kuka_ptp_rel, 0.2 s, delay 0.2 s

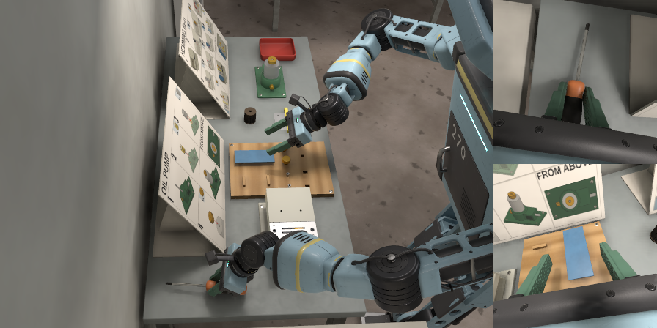R joints 67 61 -86 118 5 -57 -94, 513 -286 76, 81 0 -59, 0 -100 -1, 75. L joints 89 15 -108 53 -113 41 47, 683 147 13, 52 -6 -85, -13 -99 -1, 26. Torso joints 497. Base. Camera 667 791 1193, -5 -66 -75, -100 5 3

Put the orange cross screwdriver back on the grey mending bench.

R: PTP_REL {A1 0.03, A2 -0.08, A3 0.00, A4 -0.01, A5 0.03, A6 -0.09, A7 -0.04}
L: PTP_REL {A1 0.10, A2 -0.14, A3 -0.11, A4 -0.07, A5 -0.03, A6 0.37, A7 0.16}
L: GRIP(42.3)
